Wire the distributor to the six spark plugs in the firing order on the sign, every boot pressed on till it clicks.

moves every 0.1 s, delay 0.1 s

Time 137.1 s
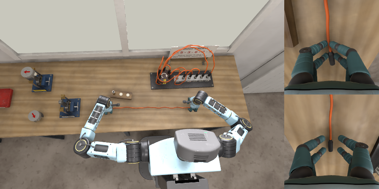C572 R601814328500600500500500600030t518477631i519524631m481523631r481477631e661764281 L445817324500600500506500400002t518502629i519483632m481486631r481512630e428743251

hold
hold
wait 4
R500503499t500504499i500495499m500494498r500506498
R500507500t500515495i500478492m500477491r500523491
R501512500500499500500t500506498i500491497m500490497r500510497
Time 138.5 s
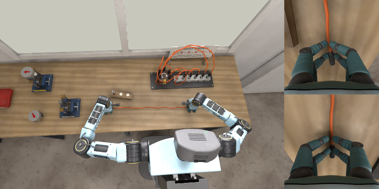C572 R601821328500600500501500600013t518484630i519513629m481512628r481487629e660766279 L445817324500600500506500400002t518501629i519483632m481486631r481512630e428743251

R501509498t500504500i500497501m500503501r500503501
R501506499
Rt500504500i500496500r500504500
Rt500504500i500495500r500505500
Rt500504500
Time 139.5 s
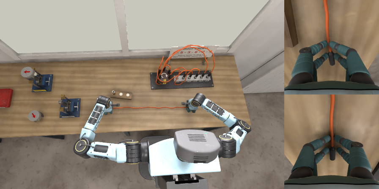C572 R601823328500600500502500600007t518490631i519513631m481521631r481485631e660766279 L445817324500600500506500400002t518501629i519483632m481486631r481512630e429743252

Rt500505500
R501506499r500499500
R501504499t500505500i500499500 L501498501
R501500500t500506500 L501496501
R501493500 L501493501
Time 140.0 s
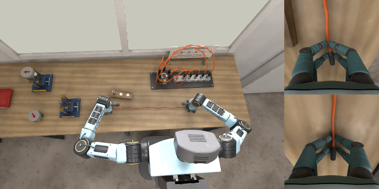C572 R601823327499600500501500600006t518494631i519515632m481521631r481485631e660766279 L445817323500600500506500400002t518501629i519483632m481486631r481512630e429743252

R501485501t500508496i500487495m500489497r500512496 L501490500
R500476500t500522486i500465480m500467484r500533482 L501486499t500470475
R499471498t500532474i500451461m500454467r500545464 L500484497
R498473498t500535470i500449454m500453462r500544459 L500485497
R498477499 L500488498
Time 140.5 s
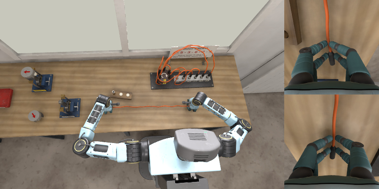C572 R601816328500600500501500600004t518496632i519516632m481517630r481491629e661765280 L446813324500600500506500400002t518501629i519483632m481486631r481512630e428740251

R499486500
R500493500
hold
hold
L500499499
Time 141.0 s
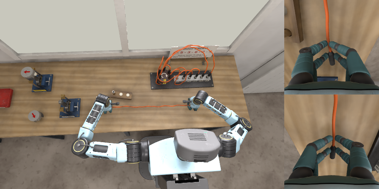C572 R600810328500600500502500600003t518495631i519515631m481516630r481492629e661764282 L445810324500600500506500400001t518501629i519483632m481486631r481512630e427738251

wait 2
L501499499
hold
R501498499 L501498499
R502492499500501500500 L501492499500499499500
R503484500501503501500 L502483500500497499500
R506470502504506502500 L505469502499492497500
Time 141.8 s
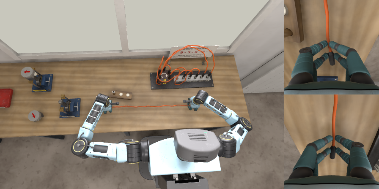C572 R600808328500600500502500600003t518495631i519515631m481516630r481492629e661764282 L446809324500600500506500400001t518501628i519483632m481486631r481512630e427738251

R510458505506510504500 L509458505498488495500
R514448508508513506500 L515448508497484492500
R516444511509516507500 L519444512496482490500
R517444514510517508500e516476495 L525443515497482487500
R516447517510517509500 L530445517498483486500
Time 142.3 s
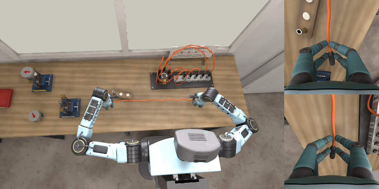C572 R605789332493599511520490598003t518495631i519515631m481516630r481492629e666757281 L451789328511599498527495404001t518501628i519483632m481486631r481512630e427737253

R512455520510517511500 L536450516500484485500
R506464522510516512500 L543455515502485484500e507507522
R498475524511516513500 L549460512504487484500e505503516
R491483525511515513500 L554464510506488484500e504503512
R485489525512514513500 L557468508508489484500
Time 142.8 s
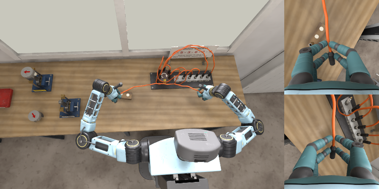C572 R607772342482594529546482587003t518495631i519515631m481516630r481492629e670751279 L469768335533594505546489412001t518501628i519483632m481486631r481512630e430743263

R481491525512513513500 L559472508510489484500
R478493525513512513500 L560474508511489485500
R476494524513512513500 L561477509513490485500e511519512
R475495523514512513500 L561480511514490485500e514523514
R475496522515512514500 L561484513516489486500
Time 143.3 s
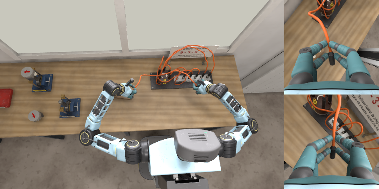C572 R598768354472582549566479573003t518495631i519515631m481516630r481492629e666756282 L495756340549583526558491419001t518501628i519483632m481486631r481512630e433747268

R476499521516511514500 L559490515517489486500
R478503520516511513500 L556496517518489487500
R480506519516511512500 L553503518518489488500
R481510518515511512500 L550509518518488489500
R483512517515511512500 L547513518518488489500
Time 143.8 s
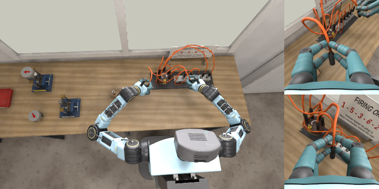C572 R588768364468563571581480555003t518495631i519515631m481516630r481492629e660765281 L519754349555564553570499429001t518500628i519483632m481486631r481512630e440757274

R485513516516510512500 L545514518519488490500
R487514515516510511500 L541516519519487490500
R488514515516510511500 L538517519519487491500
R490514515516511511500 L533517519518486491500
R491514515516511510500 L529517519518486492500
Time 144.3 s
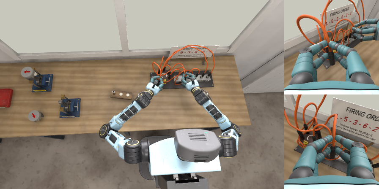C572 R582773372471540587592486537003t518495631i519515631m481516630r481492629e651777275 L537760359550539578583505444001t518500628i519483632m481486631r481512630e454772275

R492514515515510509500 L526517518517486492500
R493514514514509508500e464521484 L523517517516487493500
R494514514512508507500 L520517516514488494500i500552454
R495514514510507507500 L517516515512489496500
R496514514509506506500 L515516514510491497500
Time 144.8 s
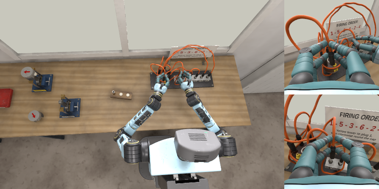C572 R580779380480518596597493521003t518495631i519515631m481516630r481492629e636787267 L547766368536514592593506463001t518500628i519483632m481486631r481512630e475787268

R497515513507505504500 L512516513508493497500
R497514511 L509515511
R497513508502502501500 L506513508502498499500
R498508505 L502509505
hold
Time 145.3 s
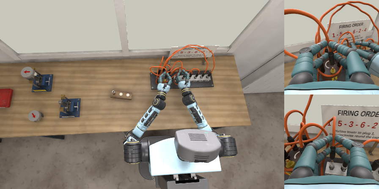C572 R579785385485509598599497515003t518495631i519515631m481516630r481492629e623791264 L551773374529505596596506471001t518500628i519483632m481486631r481512630e490791263

Lt501471476
hold
hold
hold
hold
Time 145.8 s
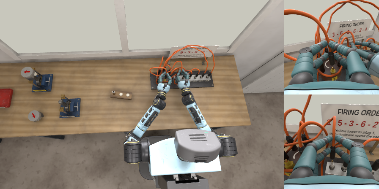C572 R579785385485509598599497515003t518495631i519515631m481516630r481492629e622792264 L551773374528505596596506471001t518500628i519483632m481486631r481512630e490791263

hold
hold
L499499500
L498499500
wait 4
R500508501 L501508499e500500499
R500516502 L501516499e502501495
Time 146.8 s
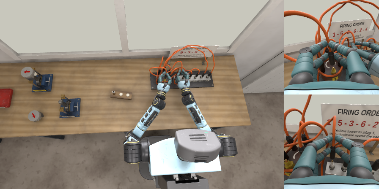C572 R579785385485509598599497515003t518495631i519515631m481516630r481492629e622792264 L550773374528505596596506471001t518500628i519483632m481486631r481512630e490791263

R499518501 L501519499e504502493
R499516500 L500516499e505502493
R499513499 L500514499e504502494
R499513500 L500514499
R499516500 L499515499
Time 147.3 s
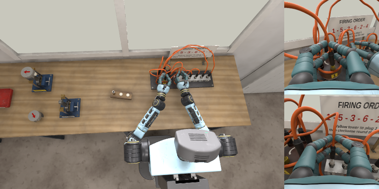C572 R579792386485509598599497515003t518495631i519515631m481516630r481492629e619792262 L551780374528505596596506471001t518500628i519483632m481486631r481512630e492792260

R499517500 L499516500
R500517500 L499518500
R500518501 L500518501
R500516502e494501498 L499519501
R500518502 L500520502
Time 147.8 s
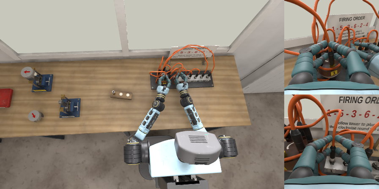C572 R579796385485507599599496515003t518495631i519515631m481516630r481492629e614793261 L551784374529503596596507471001t518500628i519483632m481486631r481512630e495792258

Rr500542460
L499517503
R500514503 L499514503m500549456
R500504505499500500500 L500503506499500500500
hold
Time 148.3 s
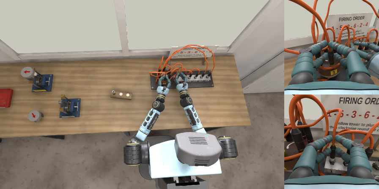C572 R578796385485506599599496515003t518495631i519515631m481516630r481492629e613793261 L551784374529502596596507471001t518500628i519483632m481485631r481512630e496792257

R500504505
hold
hold
R500504504
Rt501535472i500450456r500542461 L500503503t500472477m500548457r500455459
R500503504t500525481i500458470m500462475r500534474 Lt500481486i500543469m500540471r500463473
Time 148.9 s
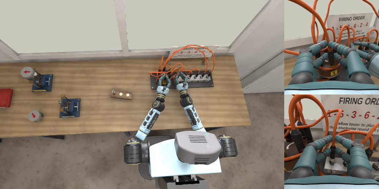C572 R578796385485506599599496515003t518495631i519515631m481516630r481492629e614793260 L551784374529502596595507471001t518500628i519483632m481485631r481512630e496792257

Rt500504494i500481491m500483493r500511494 Lt500502499i500520490m500517492r500486493
Rt500487499i500502499m500501500r500491501 Lt500518503i500500498m500497499r500506500
Rt500485500i500506500m500504501r500488501 Lt500521504i500496499m500495500r500509501
Rt500485502i500509502m500505502r500488502 Lt500520504i500493500m500495500r500508501
Rt501488501i500507501r500490501 Lt500508501m500496500
